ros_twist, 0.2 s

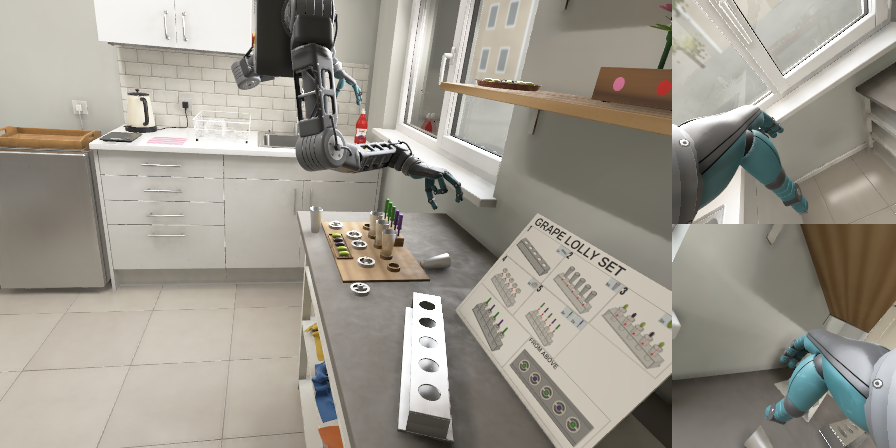R 470 -286 188, 35 -41 -84, 47 -70 54, 70, tips 15 5 124, 24 89 125, 6 90 125, -10 40 66. L 326 497 383, 0 0 -100, -100 0 0, 96, tips 15 12 123, 21 -106 124, 4 -106 125, -13 -107 122. Base. Camera -119 -1347 553, 22 90 -37, 98 -20 8

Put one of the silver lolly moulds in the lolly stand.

right_twist: {linear: {x: -0.002, y: -0.036, z: -0.055}, angular: {x: 0.27, y: 0.29, z: -0.53}}
right_gripper: {position: 0.070}
right_thumb: {thumb_x: 0.000, thumb_y: 0.000, thumb_z: 0.000}
right_index: {index_x: 0.000, index_y: 0.000, index_z: 0.000}
right_middle: {middle_x: 0.000, middle_y: 0.000, middle_z: 0.000}
right_ring: {ring_x: 0.000, ring_y: 0.000, ring_z: 0.000}
left_twist: {linear: {x: -0.011, y: 0.006, z: 0.000}, angular: {x: 0.00, y: 0.00, z: 0.00}}
left_gripper: {position: 0.096}
left_thumb: {thumb_x: 0.000, thumb_y: 0.000, thumb_z: 0.000}
left_index: {index_x: 0.000, index_y: 0.000, index_z: 0.000}
left_middle: {middle_x: 0.000, middle_y: 0.000, middle_z: 0.000}
left_ring: {ring_x: 0.000, ring_y: 0.000, ring_z: 0.000}
cmd_vel: {linear: {x: 0.000, y: 0.000}, angular: {z: 0.00}}
